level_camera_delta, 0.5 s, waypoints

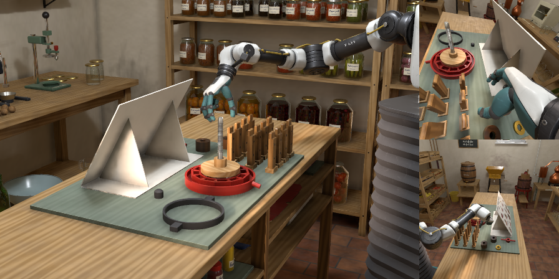R 43 484 1872, 23 93 -30, -84 3 -53, 68, tips 15 6 124, 24 88 126, 6 88 125, -10 40 66, -22 39 60. Base. Camera 639, 0 29 96, 100 0 0

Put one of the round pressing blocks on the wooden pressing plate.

R527573596497456502499i500500500m500500500r500501499l500500499 B500500500
